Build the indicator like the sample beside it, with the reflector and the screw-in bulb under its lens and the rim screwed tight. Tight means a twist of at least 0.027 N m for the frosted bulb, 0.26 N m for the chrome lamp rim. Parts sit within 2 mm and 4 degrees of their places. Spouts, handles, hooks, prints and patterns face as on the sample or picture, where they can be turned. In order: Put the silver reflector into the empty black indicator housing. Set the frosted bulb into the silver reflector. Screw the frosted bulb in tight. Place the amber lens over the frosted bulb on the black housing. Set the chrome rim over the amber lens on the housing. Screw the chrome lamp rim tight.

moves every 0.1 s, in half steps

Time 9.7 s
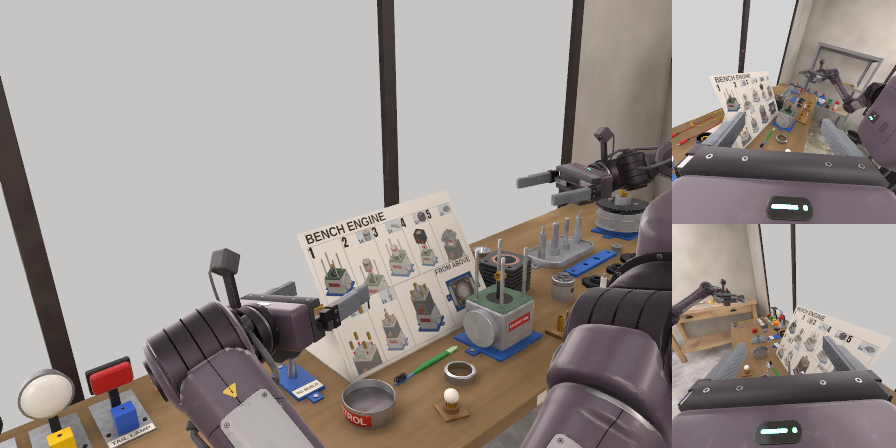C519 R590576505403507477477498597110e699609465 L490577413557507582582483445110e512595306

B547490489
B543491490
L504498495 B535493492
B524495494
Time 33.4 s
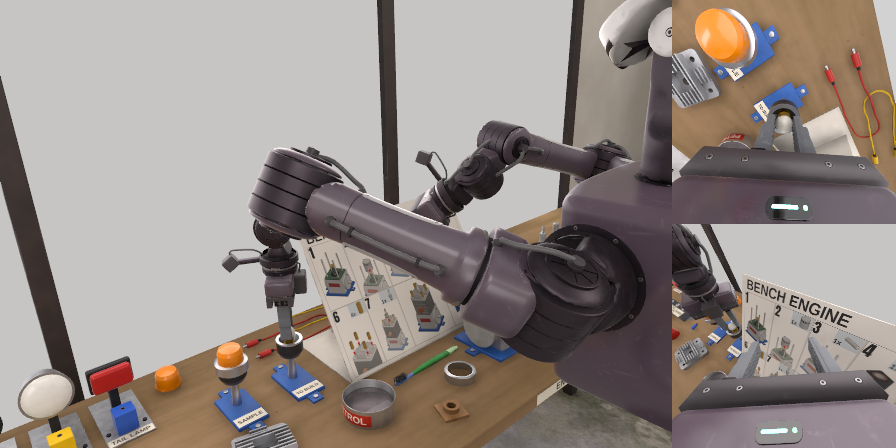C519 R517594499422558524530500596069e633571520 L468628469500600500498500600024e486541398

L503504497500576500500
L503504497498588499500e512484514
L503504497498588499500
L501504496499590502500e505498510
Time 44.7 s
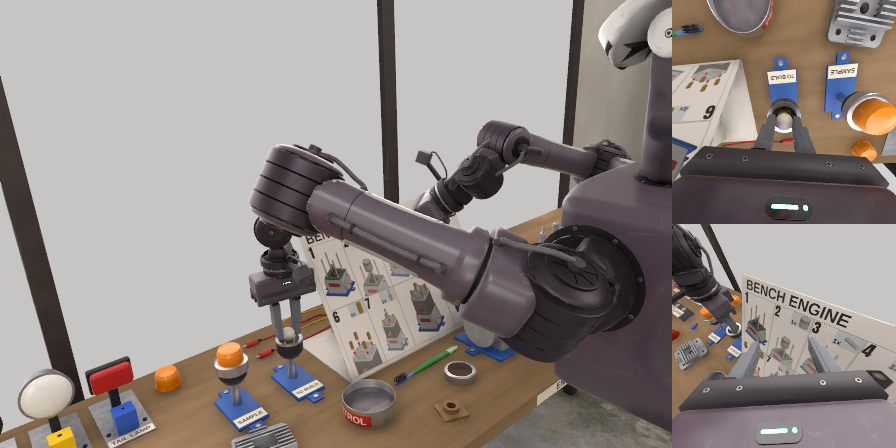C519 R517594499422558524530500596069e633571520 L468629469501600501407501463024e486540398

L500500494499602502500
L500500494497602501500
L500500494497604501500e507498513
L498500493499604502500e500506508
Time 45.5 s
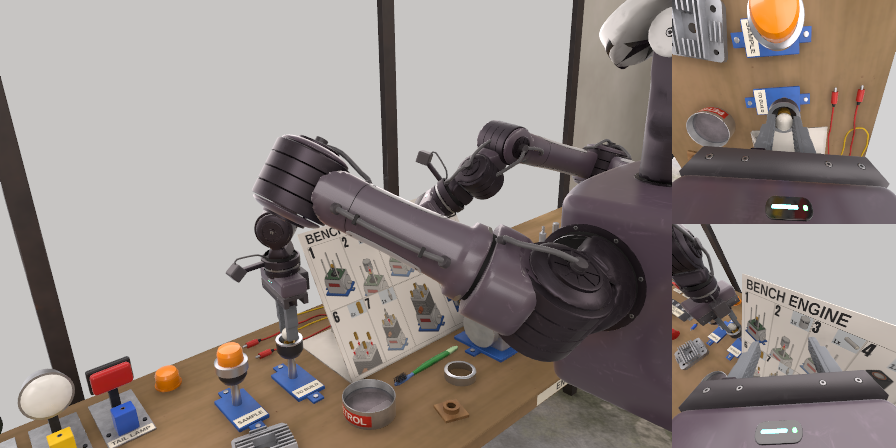C519 R517594499422558524530500596069e633571520 L469629469501600500453500588024e487538399

L497500495499604502500e502502507
L497500495500604500500
L497500497500602500500e498508506
L497500497499602502500
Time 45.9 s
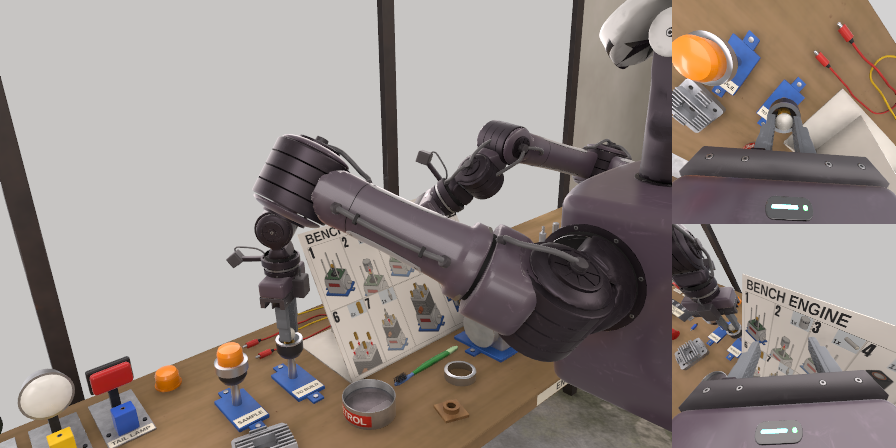C519 R517594499422558524530500596069e633571520 L469629469500600500537500593024e488537399

L497500497502602501500e500504506
L497500497502604501500e501504504
L497500497500604500500e500506506
L497498497499596502500
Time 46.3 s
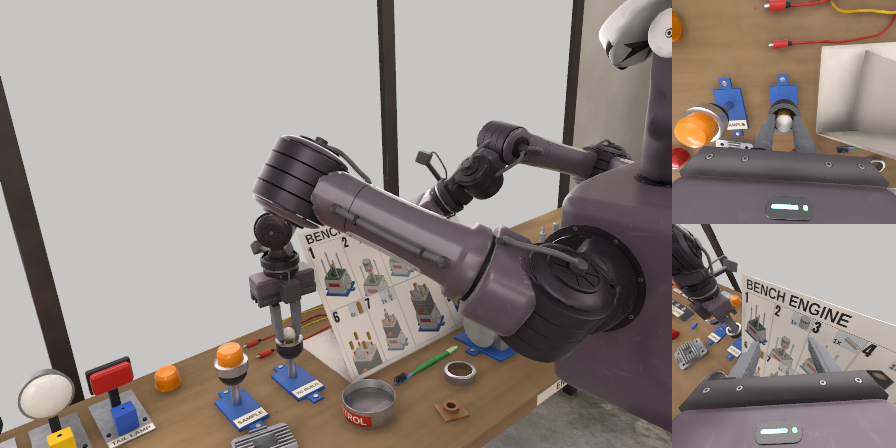C519 R517594499422558524530500596069e633571520 L468629469501600500591500540024e488538399

L499500496500560500500
L499498496500522500500
hold
hold
L501498498500500500500
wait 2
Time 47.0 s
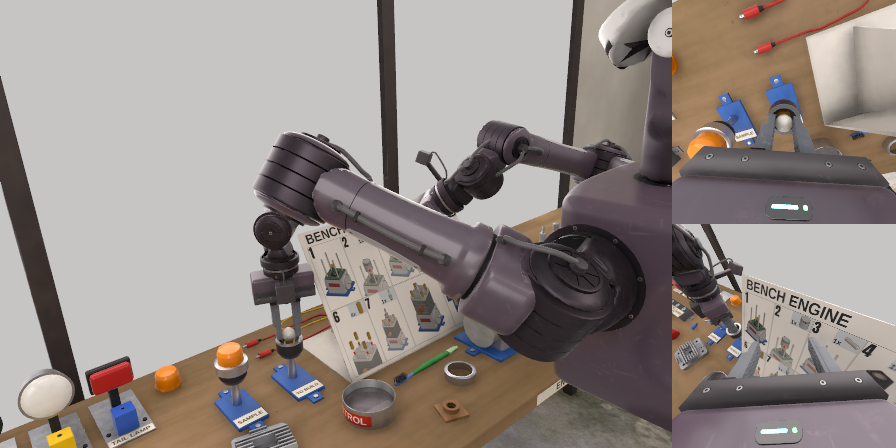C519 R517594499422558524530500596069e633571520 L468629469501600500597499524024e488537399

hold
hold
hold
hold
hold
L503498499500500500510
L503498499500500500509
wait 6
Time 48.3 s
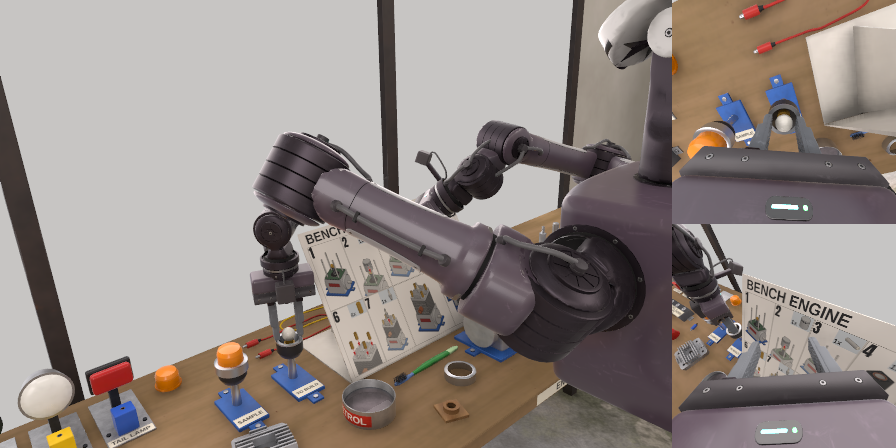C519 R517594499422558524530500596069e633571520 L468629469501600500597499524033e488537399

L501482496499500502500
L497466495501500504500
L494462498502498507500
L485466502505496510500
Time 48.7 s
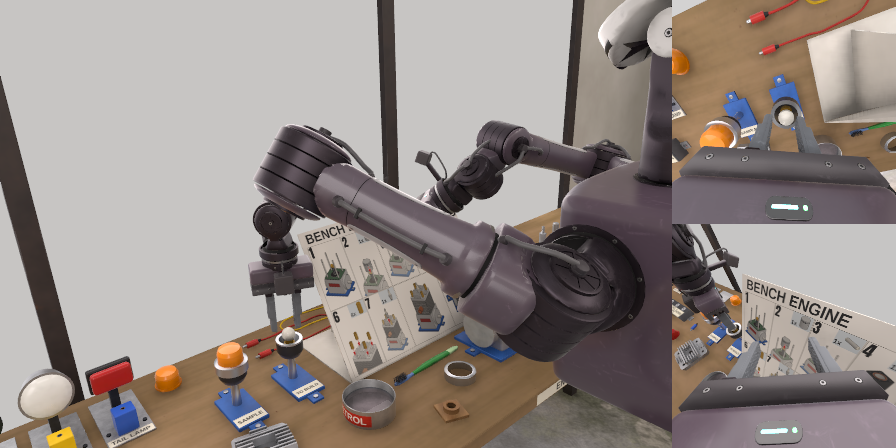C519 R517594499422558524530500596069e633571520 L468625469499600501597501524033e489534398

L457470510510490516500
L430474516512484521507
L417482516514480523500e492516504
L417490516516478524516e486528504
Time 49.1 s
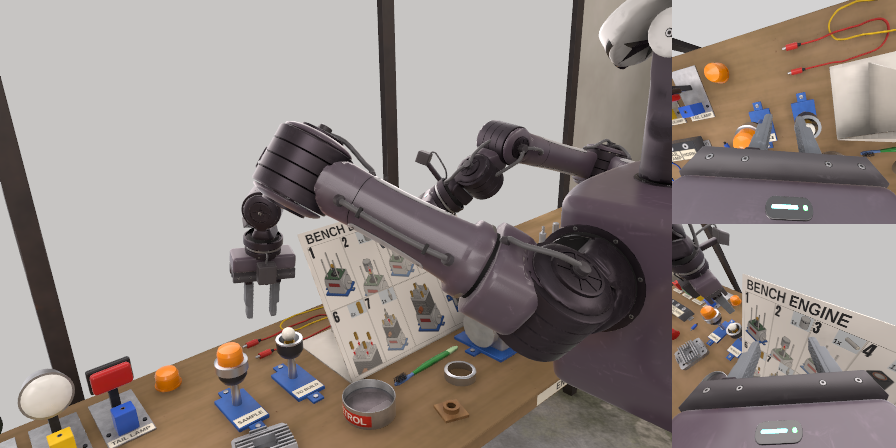C519 R517594499422558524530500596069e633571520 L454618472483598508593513535033e488534396

L423498511514476523500e488528505
L432500508512474523518e491526508
L442504505512472521500
L447508502513472519507
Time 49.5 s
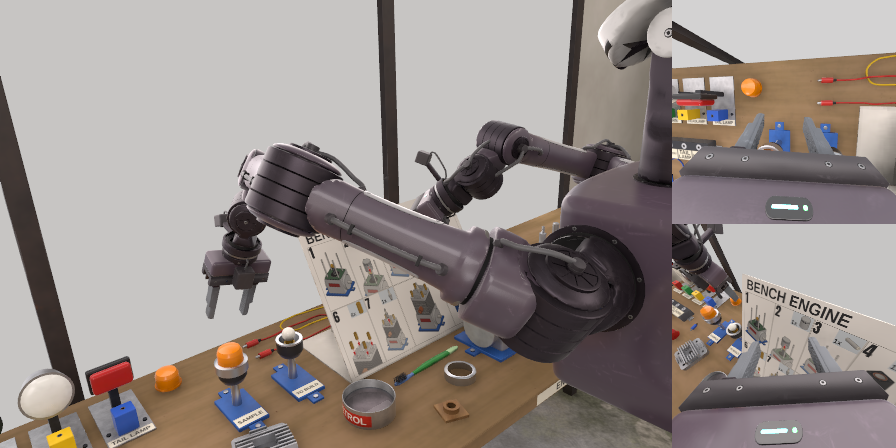C519 R517594499422558524530500596069e633571520 L438619474465593512581523555055e486539397

L453512502514472517500e493526510
L458514499514470517505e490534512
L463516499514470517500e491536510
L468516496514470515500e490538512
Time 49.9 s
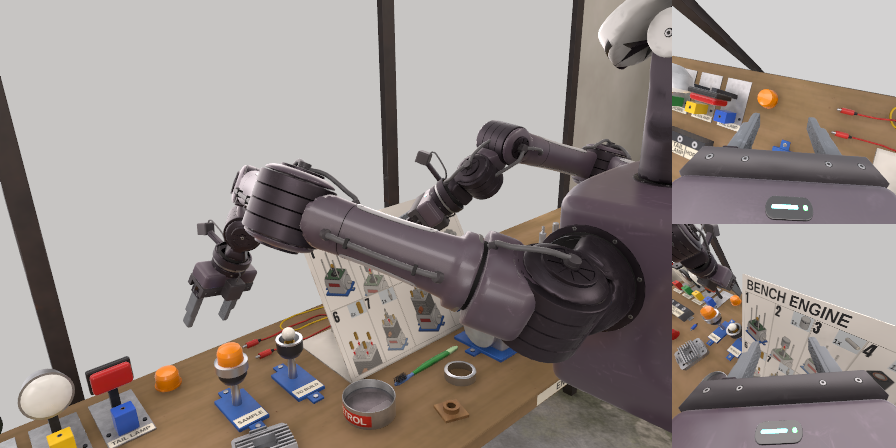C519 R517594499422558524530500596069e633571520 L427622475451587512563525574067e484545397

L472516495512470514500
L475518494512470514500
L477518495512470514500
L479518493512470514500
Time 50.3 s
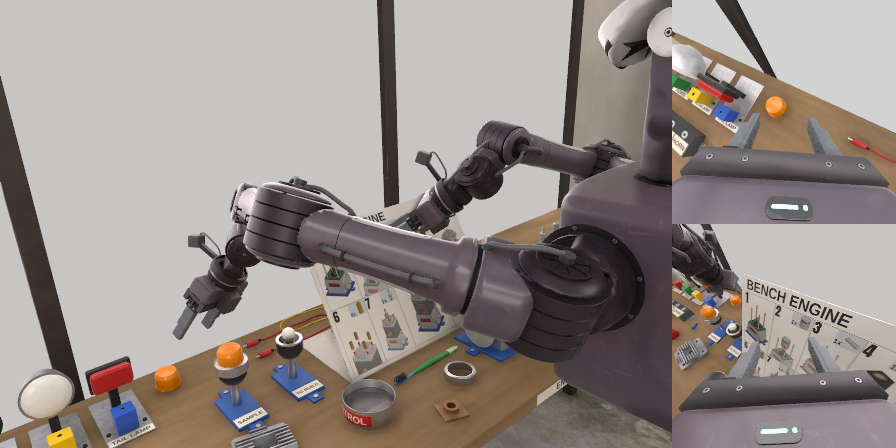C519 R517594499422558524530500596069e633571520 L421627474440580507541523588067e483551400

L482518492514470515500
L483518493515470513500
L484518491515470513500
L486518491515470513500
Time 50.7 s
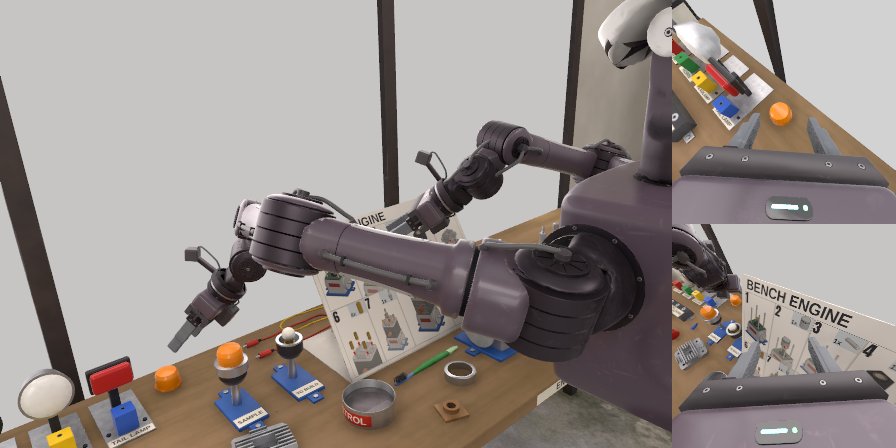C519 R517594499422558524530500596069e633571520 L416631472432573500517516597067e484556404

L486518491513470512500
L487518489513470512500
L488520490512472514500
L488518490512474514500
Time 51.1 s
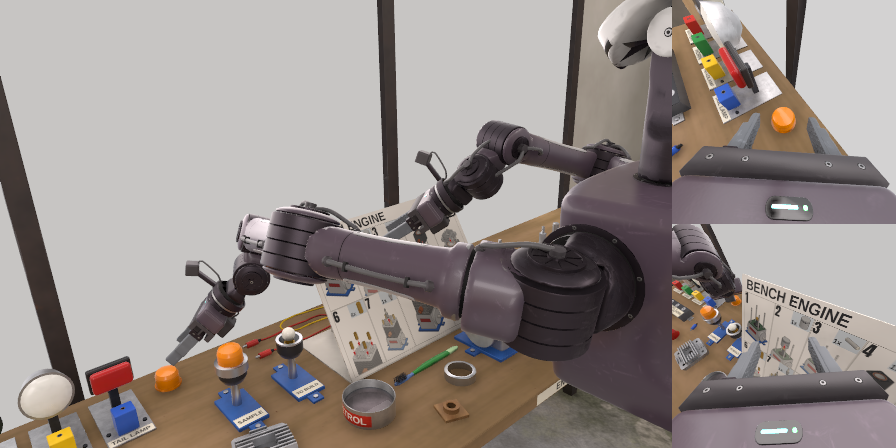C519 R517594499422558524530500596069e633571520 L413635471427567492496507600067e486562410

L492514493510480509500
L495508494506488506500
L499502496503494503500
hold
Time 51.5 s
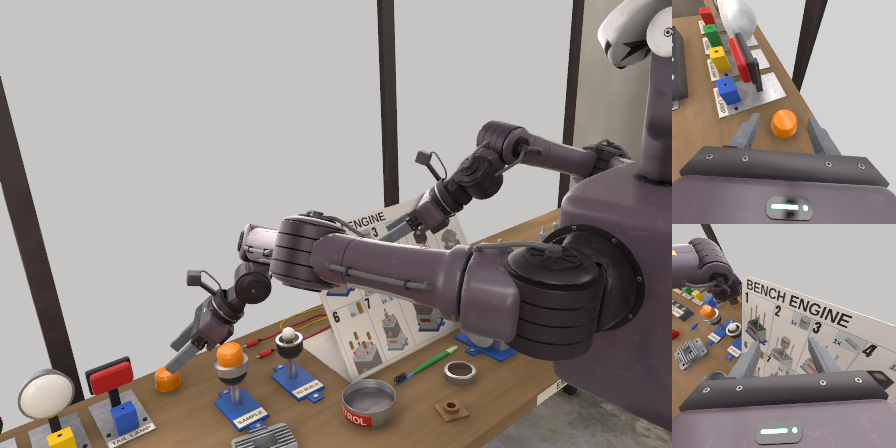C519 R517594499422558524530500596069e633571520 L411639470424563486483500598067e487566414

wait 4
L503496497
hold
hold
hold
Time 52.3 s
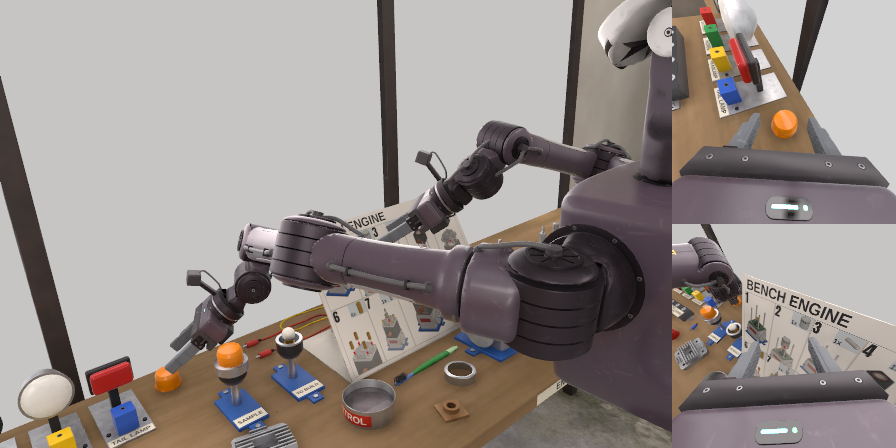C519 R517594499422558524530500596069e633571520 L411639469424563486482500598067e487566414

L494510498
L486522498
L480532498
L476536497
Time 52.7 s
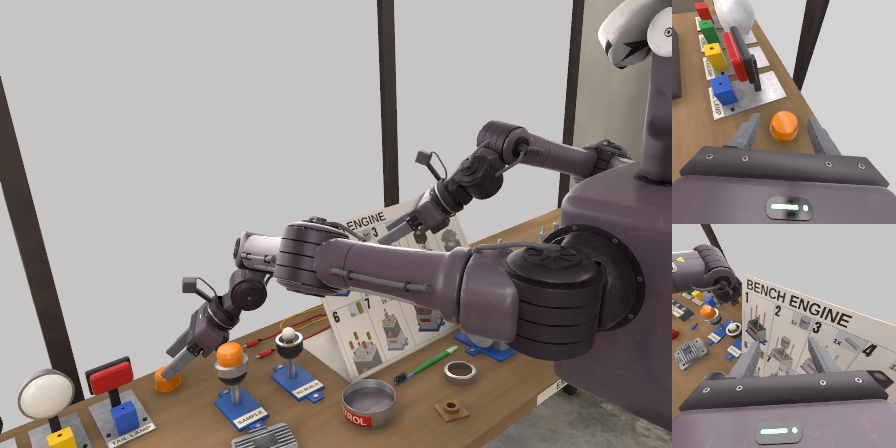C519 R517594499422558524530500596069e633571520 L408643469424563486482500598067e488569416

L480532496
L485522495
L495510496
hold
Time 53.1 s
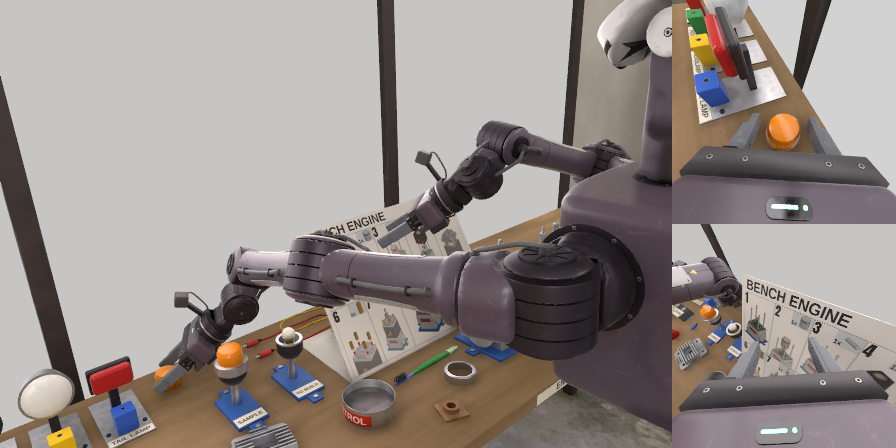C519 R517594499422558524530500596069e633571520 L404649469424563486482500598067e490574418

hold
hold
hold
L503498497500500500470
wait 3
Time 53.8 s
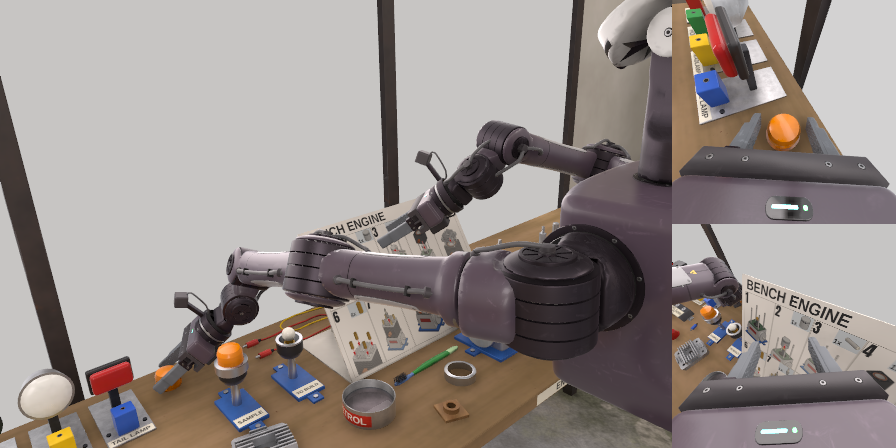C519 R517594499422558524530500596069e633571520 L404649469424563486482500598064e490574418

hold
hold
hold
L503498499499500502493
L503486499500500500504
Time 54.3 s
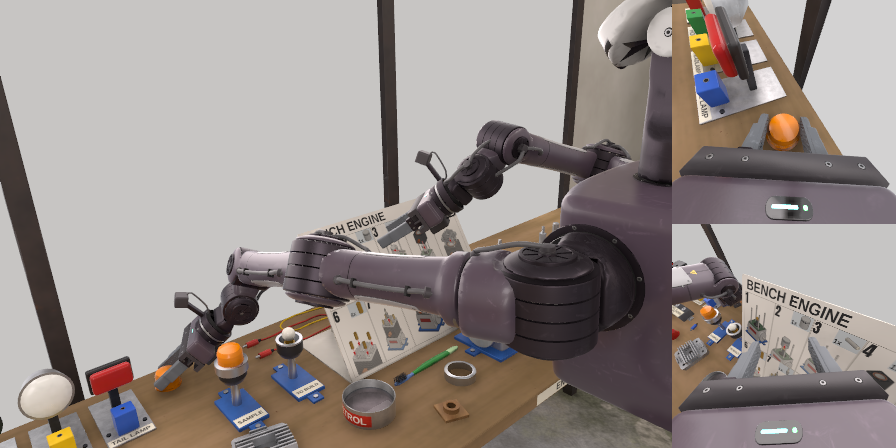C519 R517594499422558524530500596069e633571520 L404649469423563486482500598044e490574418

L505470497500502500500
L512444502501508498500
L527422508502516494500
L546412514503522490500
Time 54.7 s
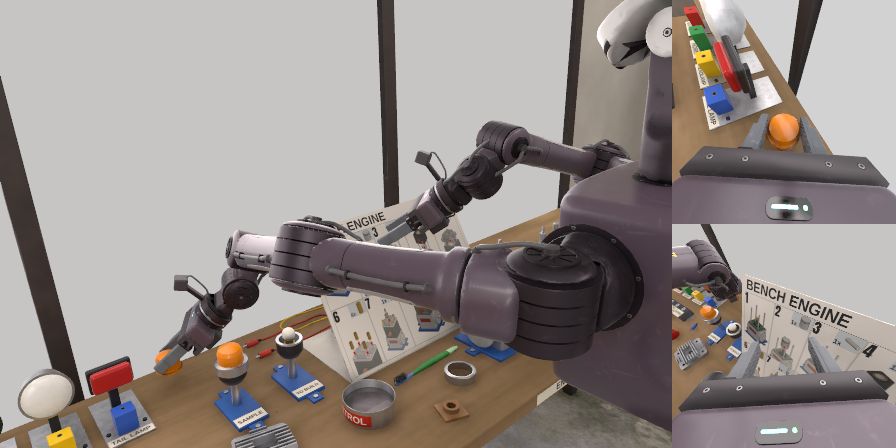C519 R517594499422558524530500596069e633571520 L405641470424564490487500599044e486565411

L563416520501526490500e484434451
L576424520499532491500e488440450
L586434514499534491500e489450440
L592448506500536492500e489462436
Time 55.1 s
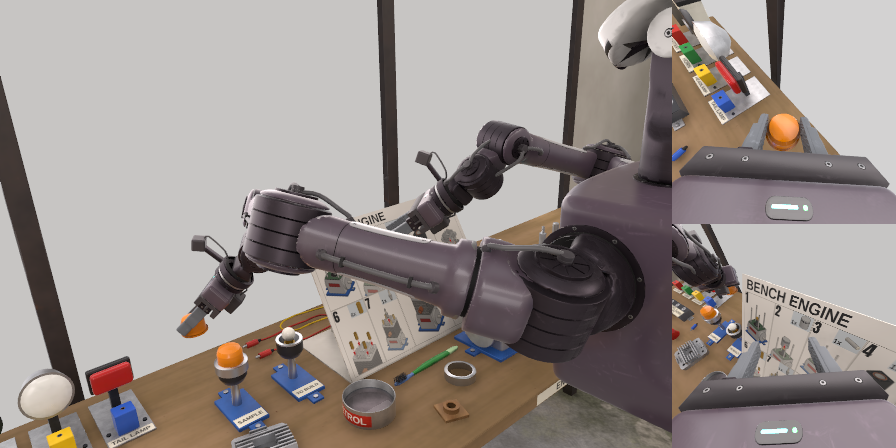C519 R517594499422558524530500596069e633571520 L422622474429569509512500599044e482551397

L595458496499538496500
L597468484499538497500
L598476474499536497500
L601484467500536500500
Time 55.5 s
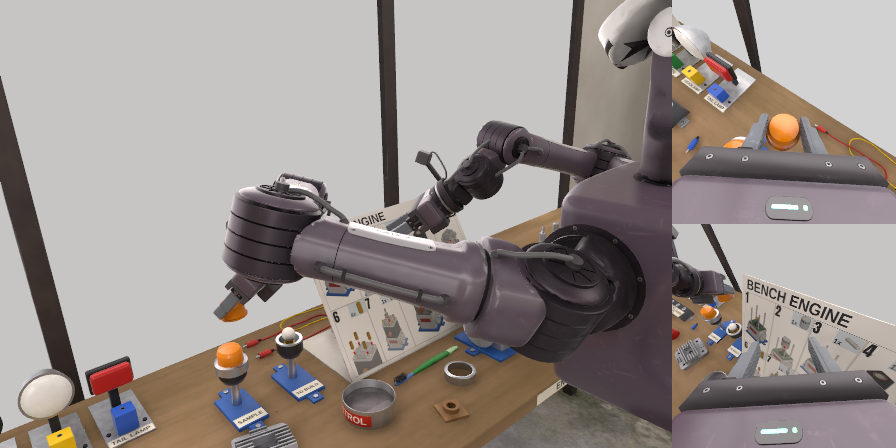C519 R517594499422558524530500596069e633571520 L443614472435571528540500592044e480547380

L601492460501536504500
L600500454503534505500
L599504451505534506500e506522420
L595508452505534506500
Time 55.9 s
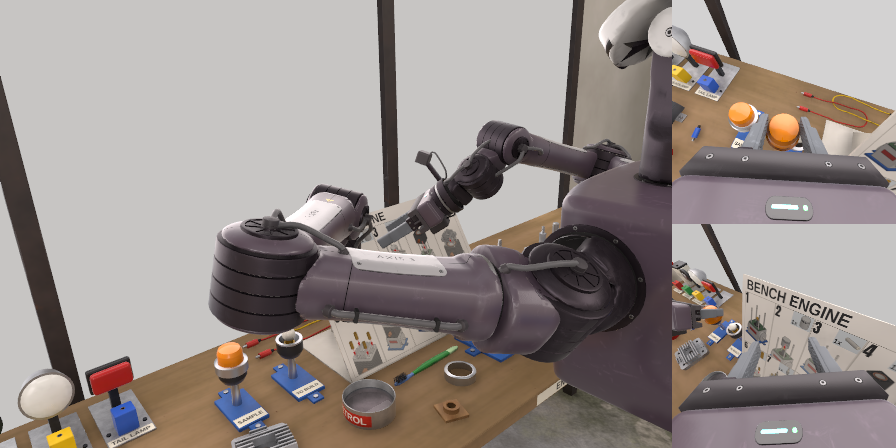C519 R517594499422558524530500596069e633571520 L464613462442568546562500578044e481551361

L590512455505532506500
L570512465505528506500
L541510482505520504500
L518506495503512503500
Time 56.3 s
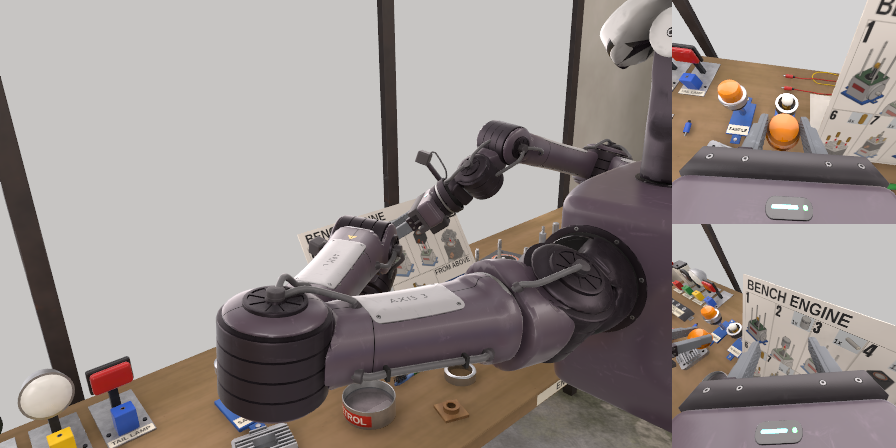C519 R517594499422558524530500596069e633571520 L478615455450564559576501565044e484560344

hold
hold
L503498499
hold
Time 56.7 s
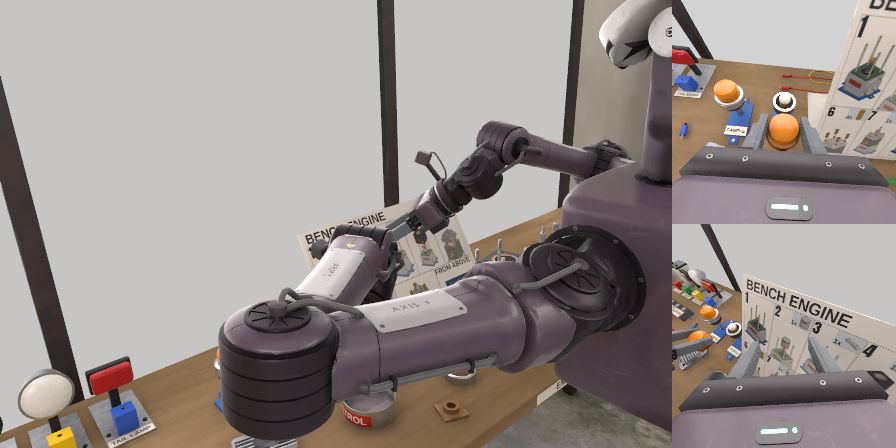C519 R517594499422558524530500596069e633571520 L479616455451563561578501562044e485562343

L499498504
L491498516
L478500529
L470500543499500497500
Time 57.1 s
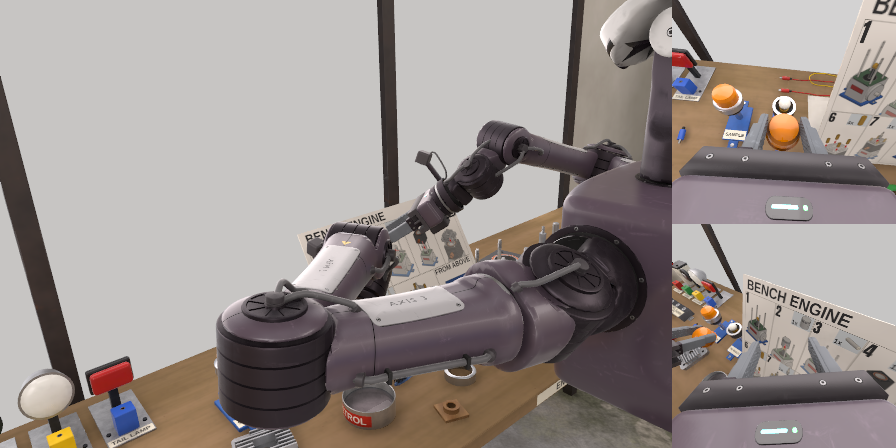C519 R517594499422558524530500596069e633571520 L476616458451563561578501562044e484560346

L463500551
L460500553e486476550
L467508546e490480545
L477520533
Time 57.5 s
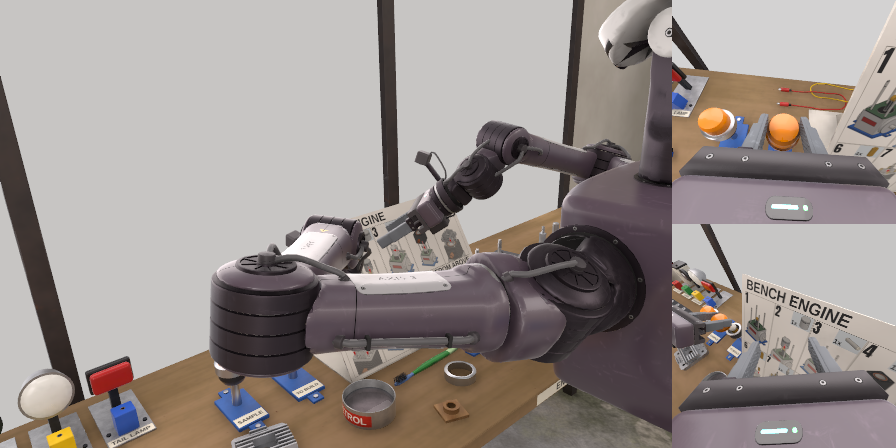C519 R517594499422558524530500595069e632571520 L468618469452564560578500562044e481555356

L488530517
L496532505
L503528499
L503520499
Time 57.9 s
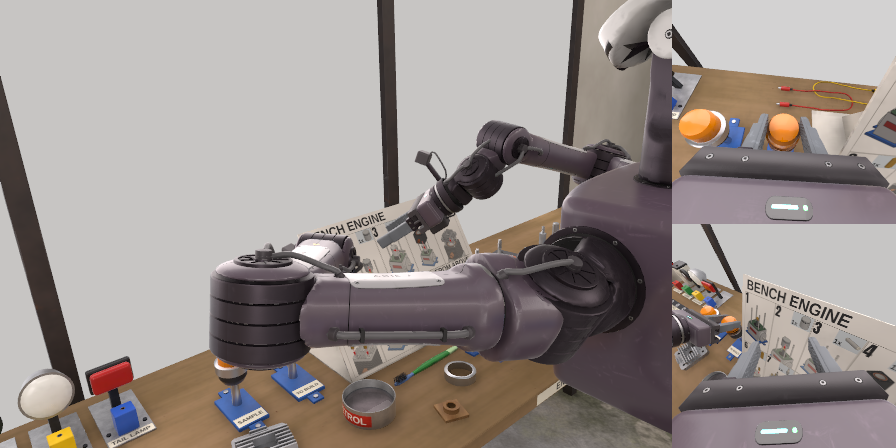C519 R517594499422558524530500596069e632571520 L466625472452564560578500562044e480557359

L503512499
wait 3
L504498499500500500516
hold
hold
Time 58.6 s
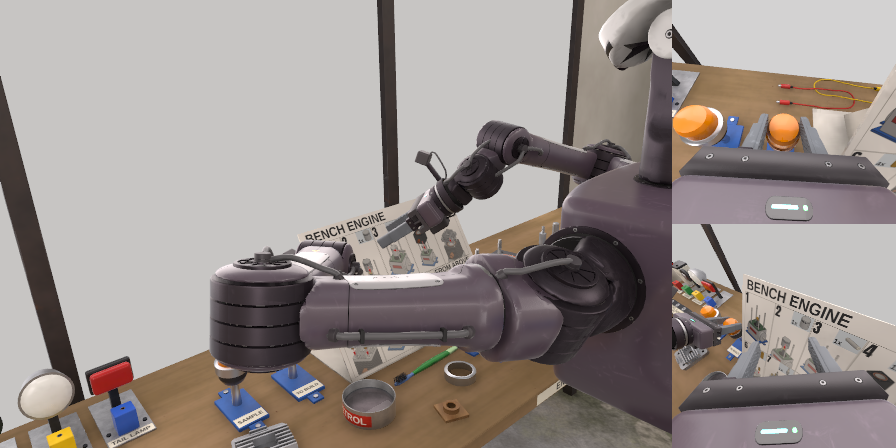C519 R517594499422558524530500596069e632571520 L466627472452564560578500562044e480558359

hold
hold
hold
hold
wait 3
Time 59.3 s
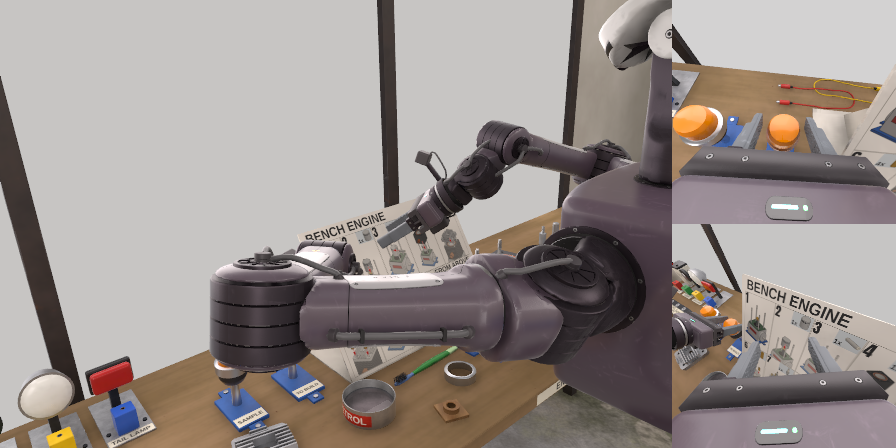C519 R517594499422558524530500596069e632571520 L466627472452564560578500562060e480558359

R509492511 L503482499
R518486524500502500500 L503466499
R529476541 L506468495502496494500
R536468553 L511478491502490488500
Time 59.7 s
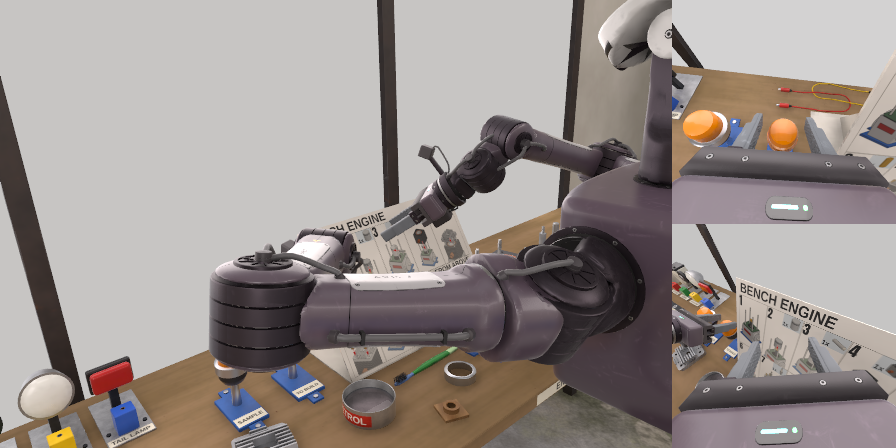C519 R519592502422558525530500595069e637571521 L466622472452564561578499562060e480557358

R538464558 L522488477503484482500
R535466555500502500500 L531494468505482477500
R527474542 L537498463504480474500
R517482526 L542500465502478473504
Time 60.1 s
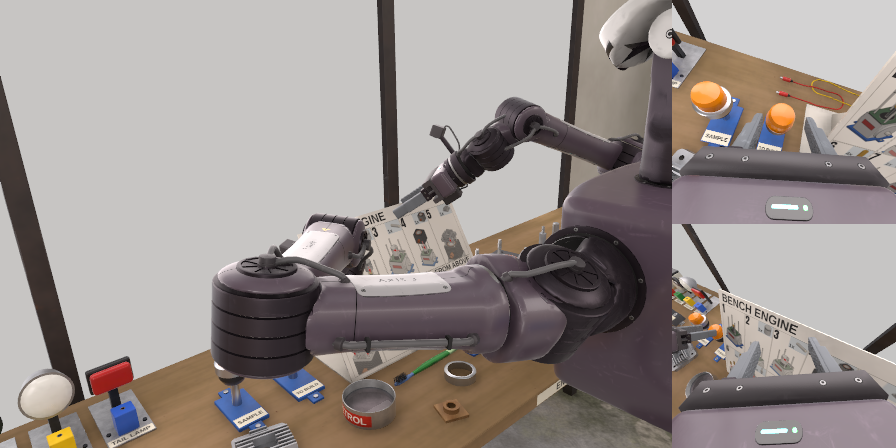C519 R526585515422558525531500595069e646569521 L471620466456569557569486571060e481557355

R508490513 L545504470503476471500e500484515
L548504475502476473508
L550506480500476475500
L553508485498476474512
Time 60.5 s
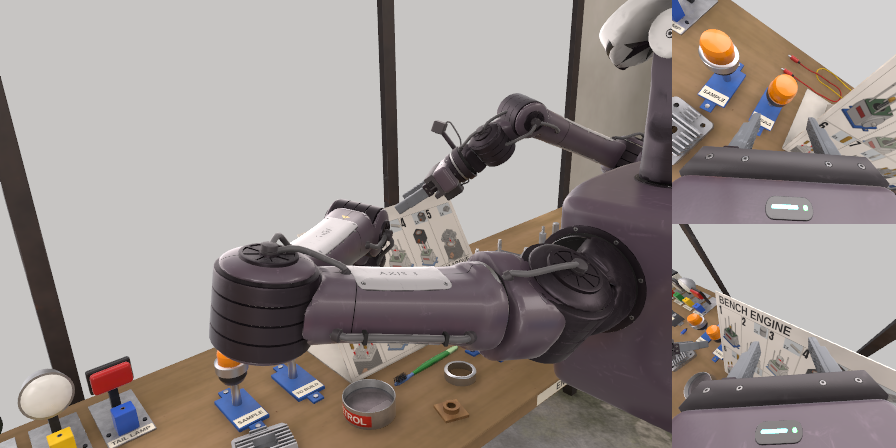C519 R528583517422558525531500595069e648569520 L482621460462578550548471583068e481554358

L555510492498474474500
L556512496498474474505
L561516500496474474500
L564516503493474475504
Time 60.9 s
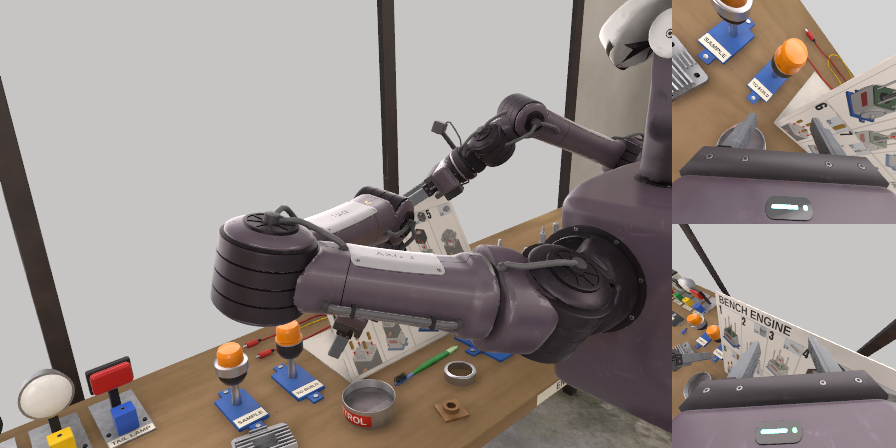C519 R528583517422558526531500595069e648569520 L495625459469586541524465591077e480549369

L568518509491474476500
L574520513491474476500e508476582
L578524512490476478500e519466586
L582524513490474478500e525470587
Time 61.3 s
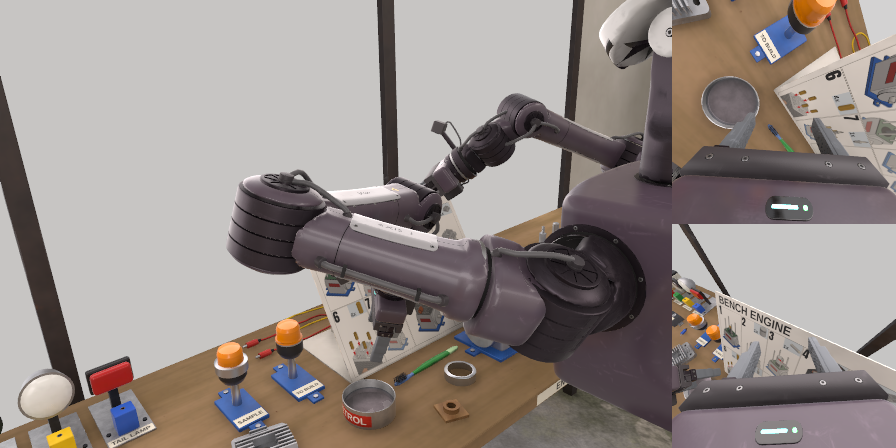C519 R528583518422558526531500595069e648568520 L510629462478593530501470595081e482543386

L586528512488474479500e526490590
L592530514486476479500e528504591
L595534511483476480500e537494589
L596534507483476480500e541500584
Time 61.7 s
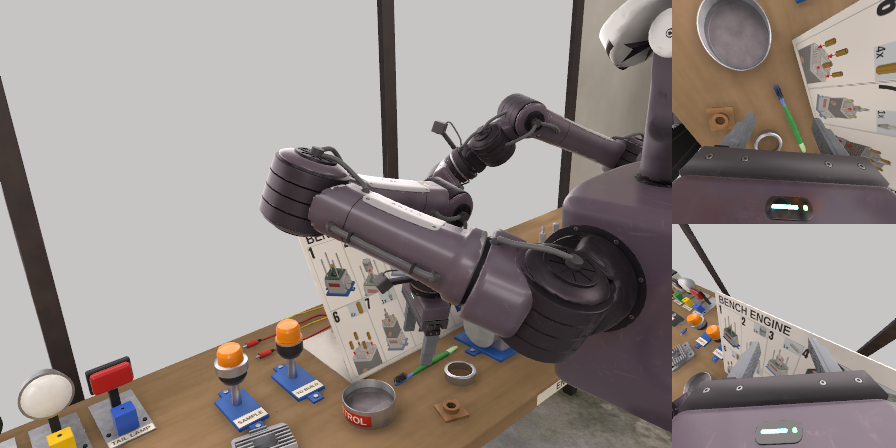C519 R528583518422558526531500595069e648569520 L528635465487598518480480596081e489541407

L589532503483476482500e537518575
L578532499482478484500
L549522497487484489500
L523512495492490493500
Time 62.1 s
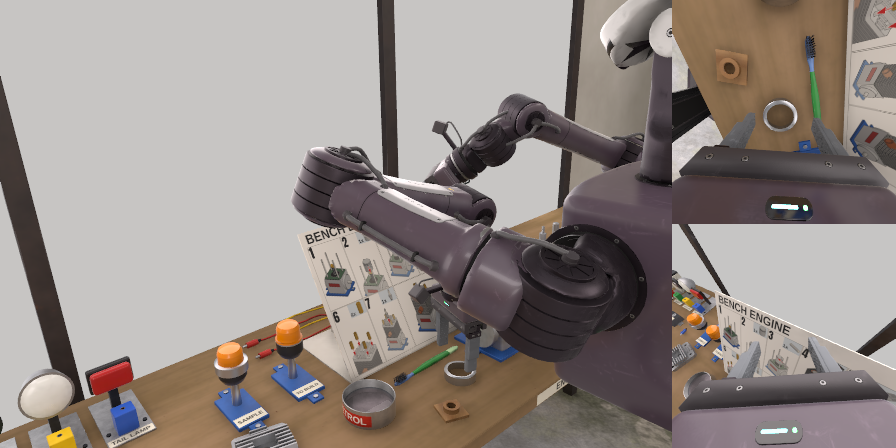C519 R528583518422558525531500595069e648569520 L546643466498600503463497593081e496546420

L506504495
hold
L501500498
L501500498
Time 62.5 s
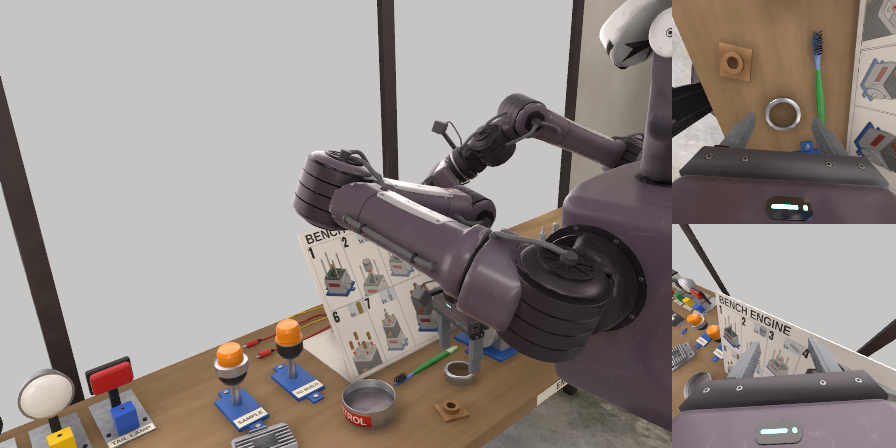C519 R528583517422558525531500595069e648569520 L547644465500600500460500592081e496547421

hold
hold
L499498497
R499500496 L497500497
hold
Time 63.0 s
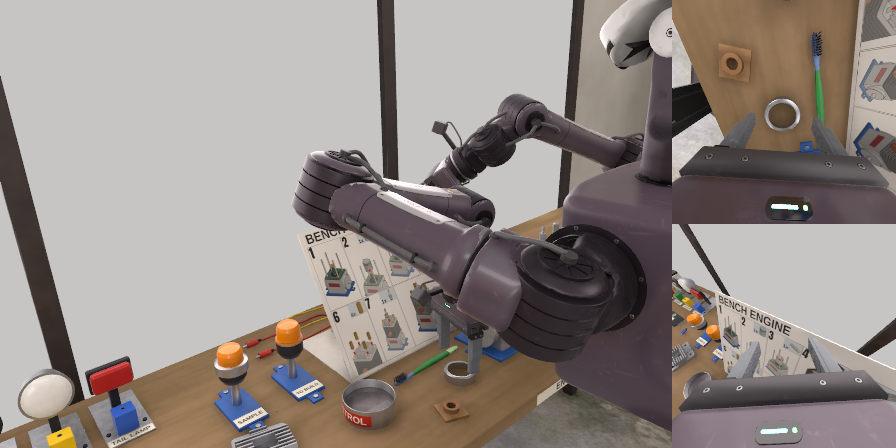C519 R528584518422558525531500595069e648569520 L547644465500600500460500592081e496547421

R499498496
hold
hold
L501508496
L503518497
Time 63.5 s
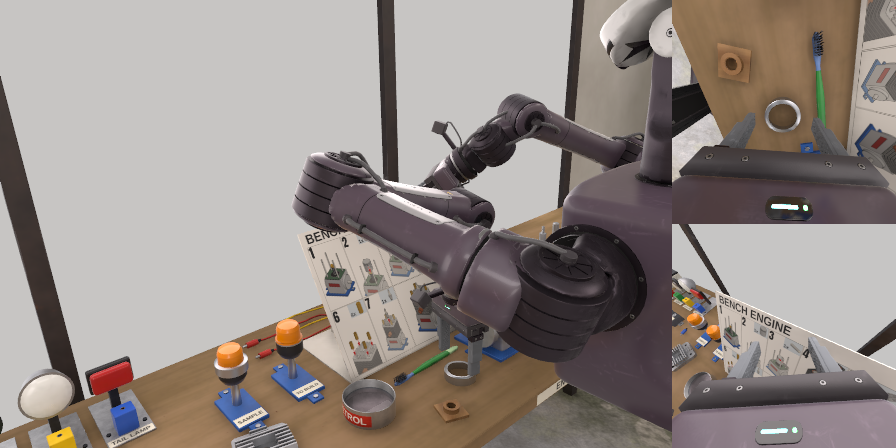C519 R528583517422558525531500595069e647569520 L547646465500600500460500592081e496547421

L503526497498500499500
L503530497
L501528496
L501520496
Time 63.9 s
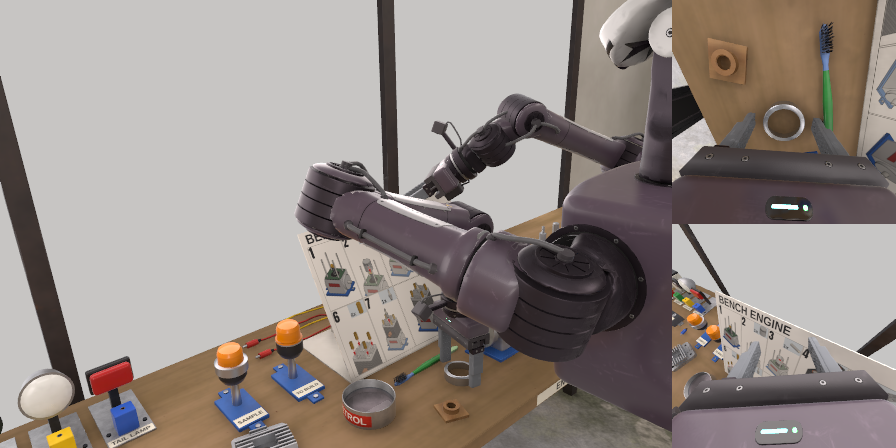C519 R528584517422558525531500595069e647569520 L548652465500600499460501592081e496551423

L501510496
hold
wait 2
L499498497500500500471
hold
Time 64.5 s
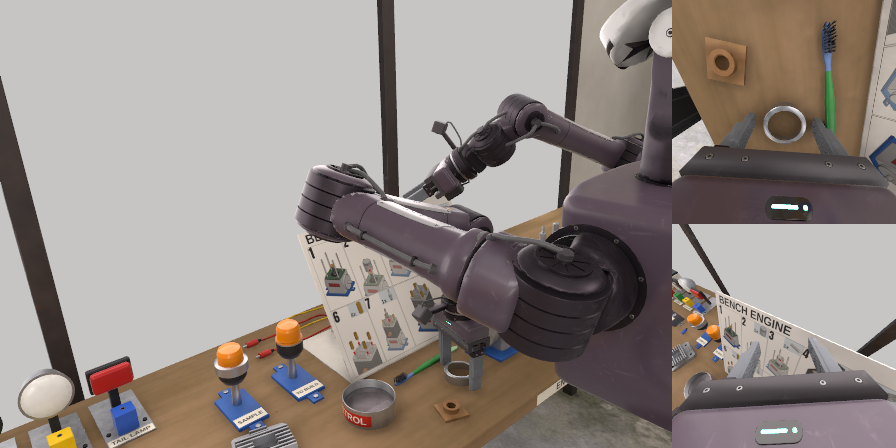C519 R528583517422558525531500595069e647569520 L548653465500600499460501592081e496552423

hold
hold
hold
hold
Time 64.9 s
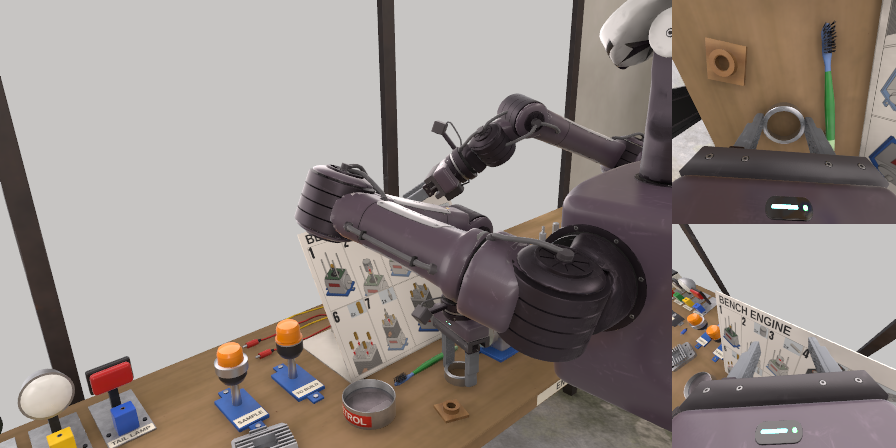C519 R528583517422558525531500595069e647569520 L548653465500600499460501592057e496552423

L501490498503498499500
L498474499503498499494
L484460499502492501500
L460452500504484501500e480470462
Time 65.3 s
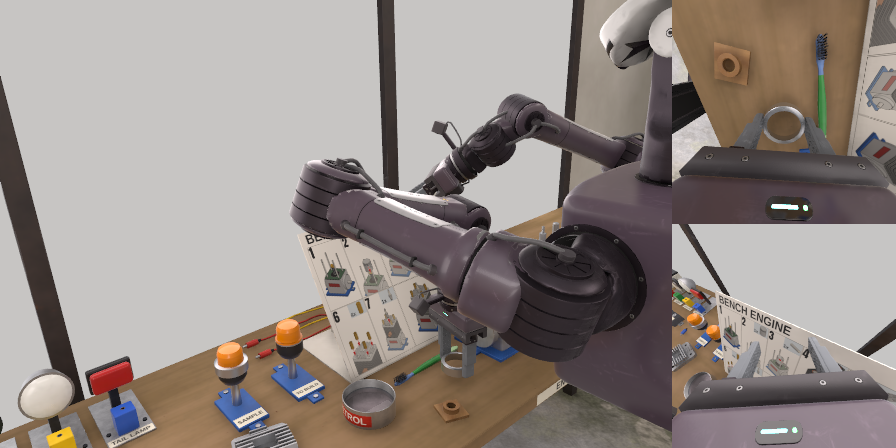C519 R528583517422558525531500595069e647569520 L545646465500600501455499590057e494549420

L439446502506480500500
L422444501506478500500
L414446500506478502500e473474433
L412448500506478502500e488460438
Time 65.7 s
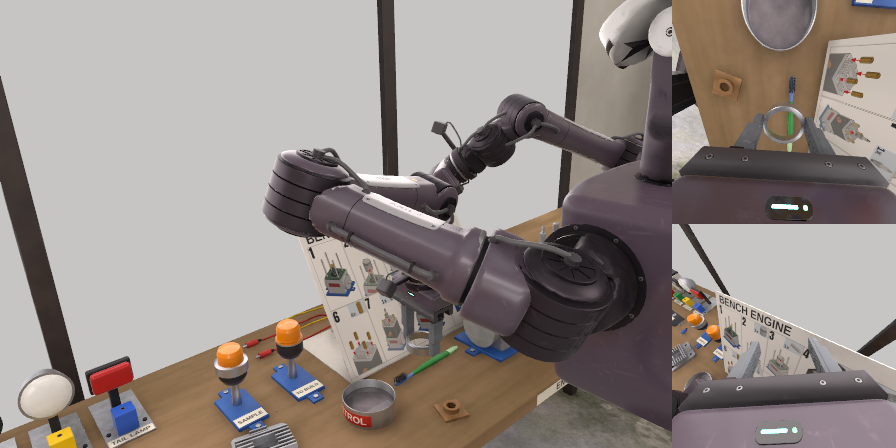C519 R527584517422558525531500595069e648568520 L527635466499600506441495581057e488543406

L415448498504476501500e491464441
L415446498504474501500e490480446
L413448498504472501500e492484451
L411450497502472501500e502472459
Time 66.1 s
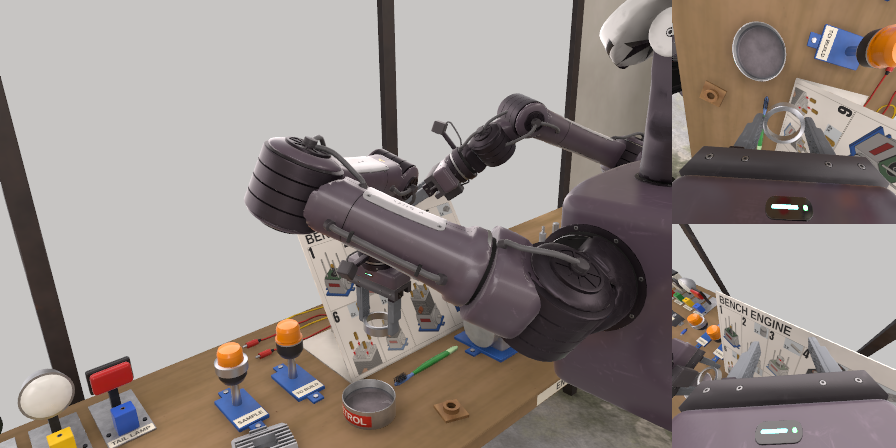C519 R528583517422558525531500595069e648568520 L510624466498600508428493569057e486537393

L411454497502470501500e507474471
L410458499499466502500
L407468502498466499500
L403482507495470496500
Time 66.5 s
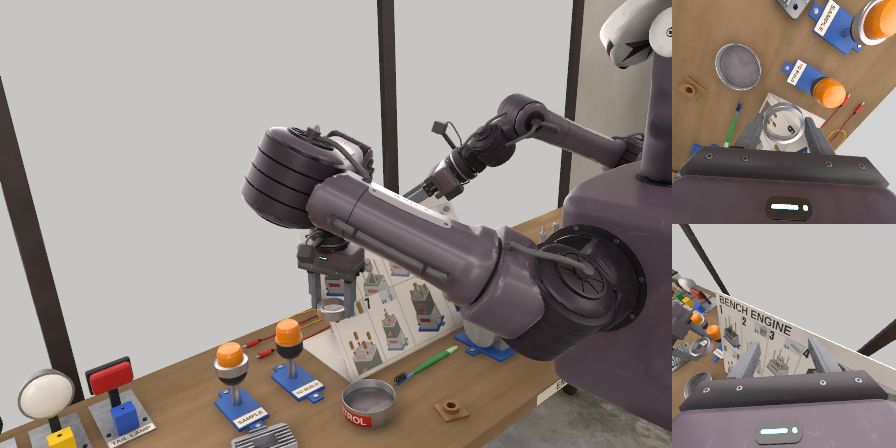C519 R528583517422558526531500595069e647569520 L487615466497600507412494547057e487533388

L405496508493474496500
L412508512493478496500
L432514510494484498500
L456514507496488499500
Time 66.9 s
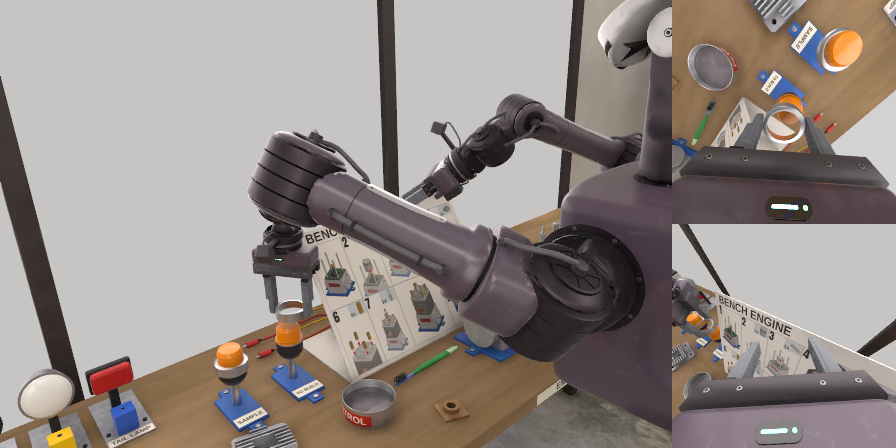C519 R527584517422558525531500595069e647568520 L471617468500600502406499534057e487536395

L479510502498494499500
L494504498498498499500
hold
hold
hold
